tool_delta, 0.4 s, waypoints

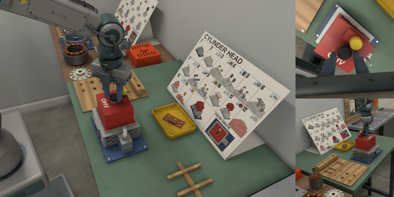R -87 480 557, 0 100 0, 93 0 -37, 35. Base. Camera 1454, 3 66 75, 100 -5 0

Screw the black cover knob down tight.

R501497500500500578480 B500500500
